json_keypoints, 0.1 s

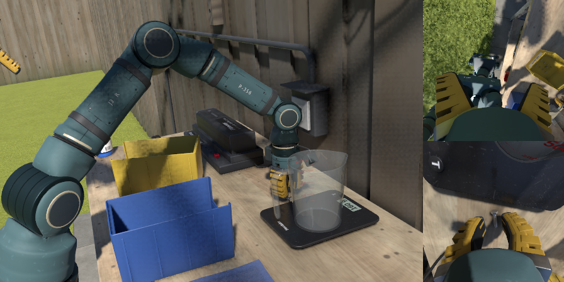R 127 -725 34, 0 0 -100, -38 93 0, 30. L 458 -79 379, 0 0 -100, 0 -100 0, 87. Camera -683 -286 506, 90 -28 -34, -33 -94 -11
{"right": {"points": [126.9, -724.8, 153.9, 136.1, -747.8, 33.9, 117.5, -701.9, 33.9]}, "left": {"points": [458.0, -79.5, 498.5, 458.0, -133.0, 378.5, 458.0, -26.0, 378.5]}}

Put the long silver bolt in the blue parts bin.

{"right": {"points": [126.0, -724.4, 150.9, 134.5, -746.9, 30.9, 117.4, -702.0, 30.9]}, "left": {"points": [458.0, -79.5, 498.5, 458.0, -133.0, 378.6, 458.0, -26.0, 378.5]}}
